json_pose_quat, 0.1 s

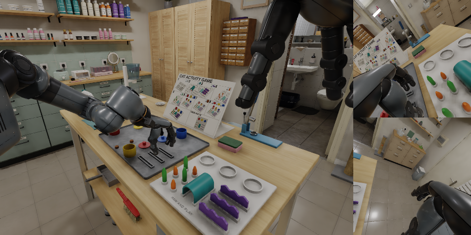R 650 -170 1263, 0 0 -100, 100 0 0, 96, tips 17 -13 122, 29 106 123, 6 107 125, -18 107 121. L 511 205 986, 5 4 -100, -74 -67 -6, 49, tips 17 -14 123, 27 -80 124, 6 -80 124, -13 -40 67. Camera 493 -353 1319, 11 92 -38, 99 -12 -1
{"right": {"position": [0.650, -0.170, 1.263], "rotation": [0.001, 0.708, 0.707, -0.002], "gripper": 0.096, "thumb": [0.017, -0.013, 0.122], "index": [0.029, 0.106, 0.123], "middle": [0.006, 0.107, 0.125], "ring": [-0.018, 0.107, 0.121]}, "left": {"position": [0.511, 0.205, 0.986], "rotation": [0.028, -0.915, 0.403, -0.015], "gripper": 0.049, "thumb": [0.017, -0.014, 0.123], "index": [0.027, -0.080, 0.124], "middle": [0.006, -0.080, 0.124], "ring": [-0.013, -0.040, 0.067]}}

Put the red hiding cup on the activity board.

{"right": {"position": [0.649, -0.169, 1.263], "rotation": [0.002, 0.708, 0.706, -0.002]}, "left": {"position": [0.508, 0.255, 0.992], "rotation": [0.029, -0.936, 0.350, -0.013], "gripper": 0.069, "thumb": [0.017, -0.005, 0.123], "index": [0.027, -0.089, 0.124], "middle": [0.006, -0.090, 0.124]}}
